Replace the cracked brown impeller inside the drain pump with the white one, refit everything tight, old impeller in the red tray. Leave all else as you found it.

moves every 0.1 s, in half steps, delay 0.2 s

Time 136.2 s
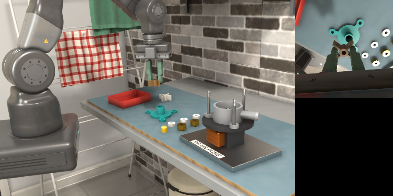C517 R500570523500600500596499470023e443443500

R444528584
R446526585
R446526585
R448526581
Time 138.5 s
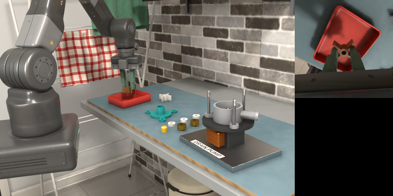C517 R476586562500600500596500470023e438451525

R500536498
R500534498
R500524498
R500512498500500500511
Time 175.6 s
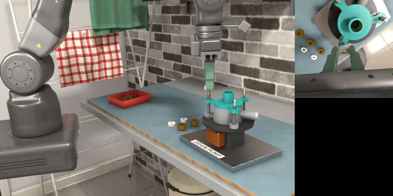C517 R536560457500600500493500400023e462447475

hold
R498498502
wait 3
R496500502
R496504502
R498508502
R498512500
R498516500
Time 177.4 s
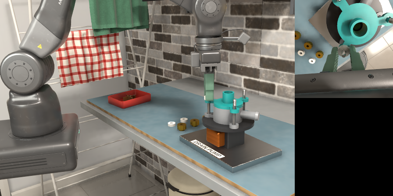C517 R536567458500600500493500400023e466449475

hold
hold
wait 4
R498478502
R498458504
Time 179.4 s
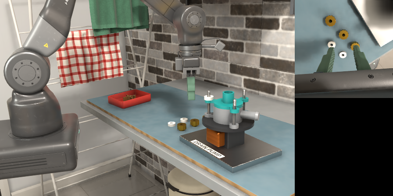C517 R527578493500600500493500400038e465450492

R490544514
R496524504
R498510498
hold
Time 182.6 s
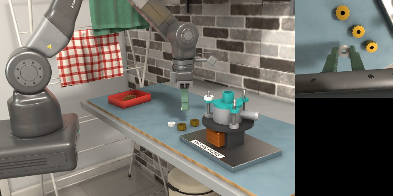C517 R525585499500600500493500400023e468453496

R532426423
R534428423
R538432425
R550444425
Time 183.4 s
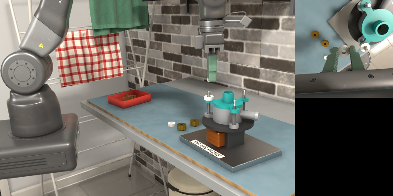C517 R542557469500600500493500400023e464449480

R553512461
R527516479
R508514494
R500506500
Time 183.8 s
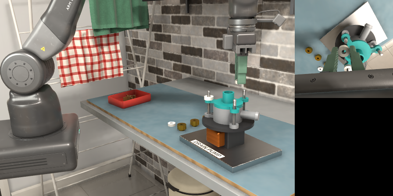C517 R557557457499600500493500400023e477456475

R498502502
hold
hold
hold
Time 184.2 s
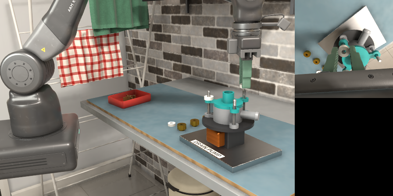C517 R559559456500600500493500400023e478458474

hold
hold
R496498502
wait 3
R500502500
R500506500
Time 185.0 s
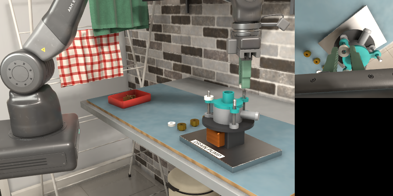C517 R559559456500600500493500400023e478458475

R498508500
R498510500
R498516500
R498522502
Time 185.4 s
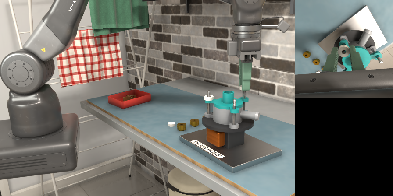C517 R559561456500600500493500400023e479458475

R498522502
R498520500
R498512500
hold
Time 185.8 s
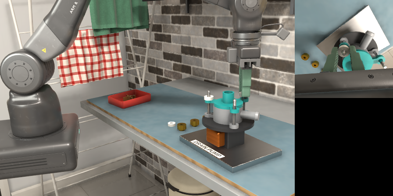C517 R559565456500600500493500400023e481459475

hold
hold
R498500500500500500515
hold
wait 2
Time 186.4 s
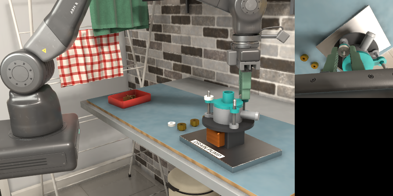C517 R559567456500600500493500400023e481460475

R498498500
hold
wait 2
R498480502
R496462502
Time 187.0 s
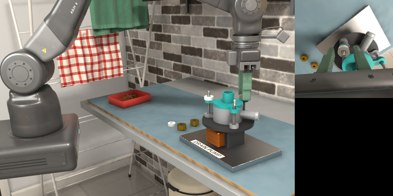C517 R559567456500600500493500400038e481460474

R484450506
R466452515
R441468530
R419488540
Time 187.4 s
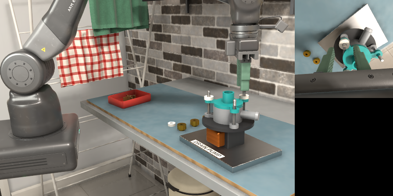C517 R557559457500600500493500400038e478457475

R409502546
R409508548
R417524552
R427540556
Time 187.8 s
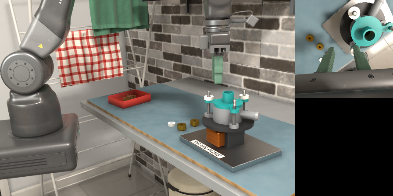C517 R540557465500600500493500400038e465449478

R440554560
R448562559
R452568559
R454568559
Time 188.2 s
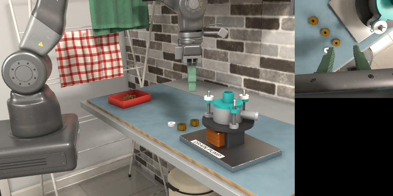C517 R526566478500600500493500400038e457445483

R454568559
R455568555
R467564539
R483554522
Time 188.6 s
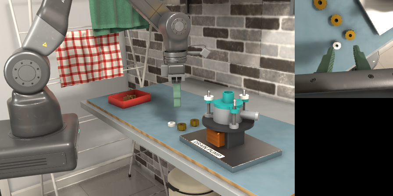C517 R516582490500600500493500400038e461448490

R492536508
R496520502
R498508500
hold
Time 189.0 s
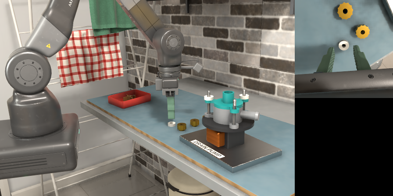C517 R513592495500600500493500400038e467452496

hold
hold
hold
R500498498
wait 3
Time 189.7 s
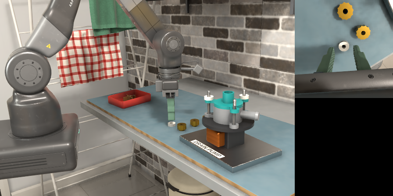C517 R513592495500600500493500400038e468453496

R498512498
R498524498
R498528500
R498526500
R498516500
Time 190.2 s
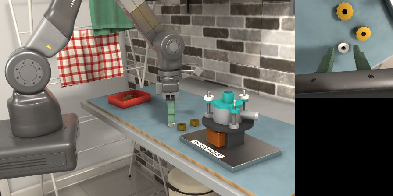C517 R513595494500600500493500400038e470454497

hold
hold
R498498500500502498462
hold
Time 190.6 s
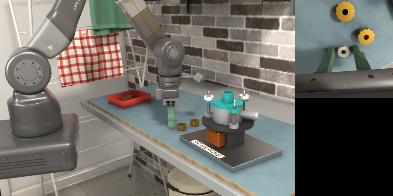C517 R513599495500600500493500400038e473456498

R498498500500500500500
hold
hold
hold
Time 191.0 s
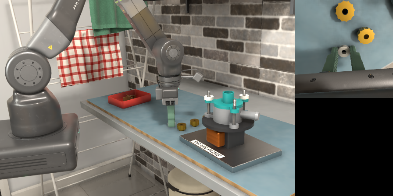C517 R513599495500600500492500400023e473456498

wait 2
R498480498
R500456498
R504430490
R513414480
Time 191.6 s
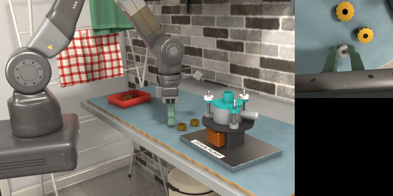C517 R513596494500600500492500400023e472455497

R527412461
R539422445
R546428437
R546428437
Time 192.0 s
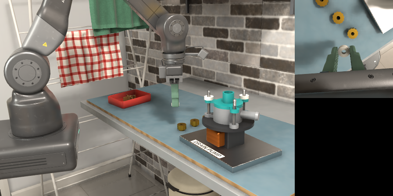C517 R517579489500600500492500400023e461448491

R546428437
R546432433
R548444425
R548458417
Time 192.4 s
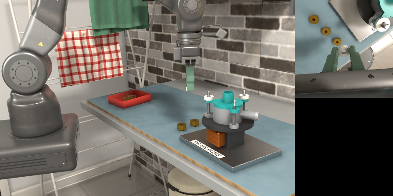C517 R527564475500600500492500400023e457445483

R546476411
R546490407
R543496405
R542500407
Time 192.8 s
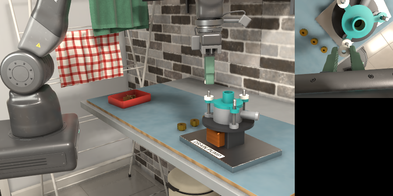C517 R538556457500600500492500400023e461447476

R534506421
R526512441
R513514468
R502514490
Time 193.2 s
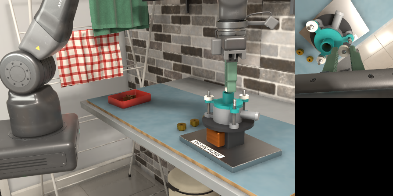C517 R546557439500600500492500400023e470452468

hold
hold
hold
hold
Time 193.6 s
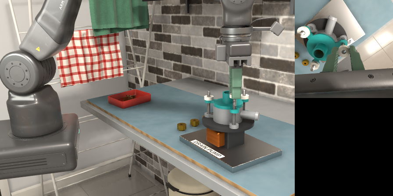C517 R547559436500600500492500400023e473454466

R498500502
R498500504
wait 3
R498500500
R498504500
R498508502
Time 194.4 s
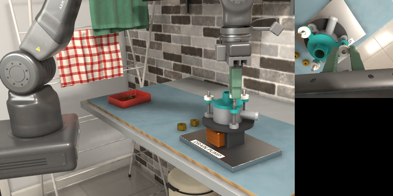C517 R547560436500600500492500400023e473454466

R498510502
R496516502
R496520500
R498522500
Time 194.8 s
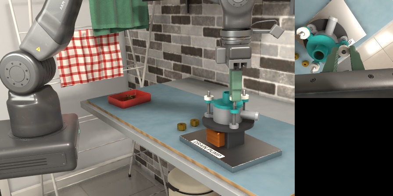C517 R548561436500600500492500400023e473455466

R498520500
R498512502
hold
hold
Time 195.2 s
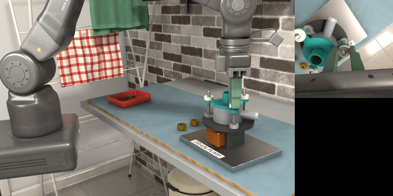C517 R547566436500600500492500400023e475456465

R498498500
R498498500500500500515
hold
hold
hold
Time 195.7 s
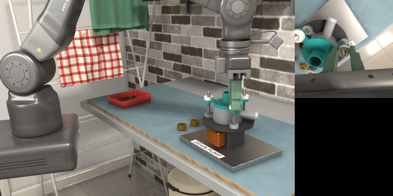C517 R547567436500600500492500400023e476456465

hold
hold
R498480502500496498500
R498462504500492498500
R496450518500488500500
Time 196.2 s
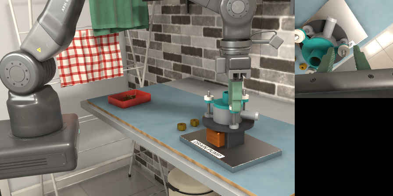C517 R547566436500600500492500400038e476456465

R495452538500484502500
R492468568500482500500
R490488592500482500500
R489498604500482500500
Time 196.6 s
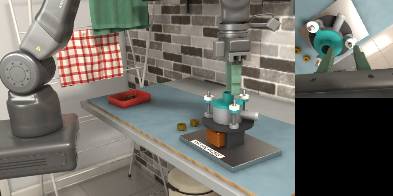C517 R547557442500600500502500400038e471453468

R489502604500482500500
R489508602500480500500
R489522600500480500500
R490542590502480500500
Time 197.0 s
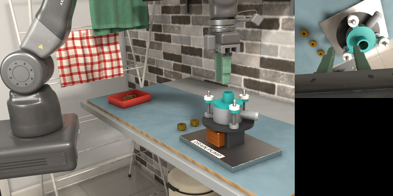C517 R545557463500600500516500401038e467450477

R490560580502480500500
R490572572502482500500
R490576568500482500500
R490578566500482500500
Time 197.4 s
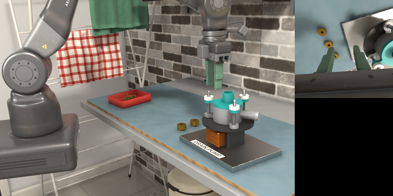C517 R543567482500600500530500405038e469452485

R492576562500482498500
R493570546502484498500
R497558528502486500500
R498540512
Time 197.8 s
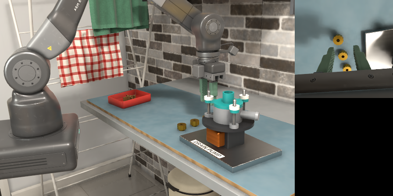C517 R542584496500600500543499410038e476458494

R498522502
hold
R498500498
hold
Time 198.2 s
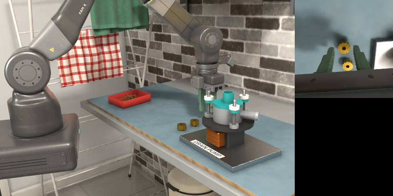C517 R542592498500600500547500412038e481462497

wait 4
R500500498
hold
hold
hold
R496506500500498500500
R494514500
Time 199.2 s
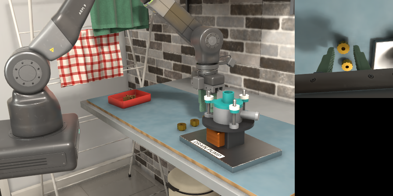C517 R542592498500600500547500412038e481463497

R496520500
R498522500
R498520500
R498516498
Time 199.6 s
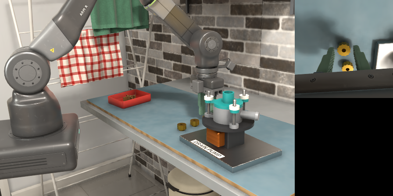C517 R541595498500600500547500412038e483464497

R498508498
hold
hold
R498498500500500498462
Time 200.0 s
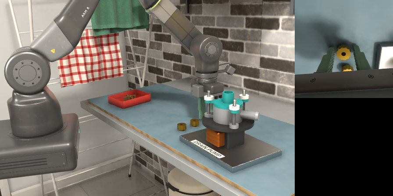C517 R541598498500600500547500412038e485466498

hold
R498498500500500500500
R500498500
hold
hold
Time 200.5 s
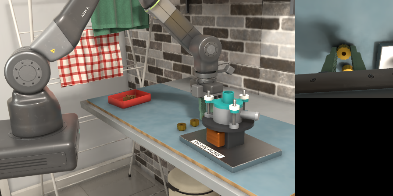C517 R541598498500600500547500412025e485466498

hold
hold
R498480498500492500500
R498458498500484500500
R498434494500476500500
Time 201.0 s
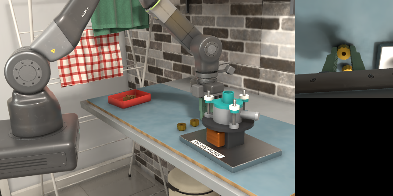C517 R541598498500600500548500412024e485466498

R500422486500468500500
R503418470500464500500
R505424454500464500500
R504428444500464500500
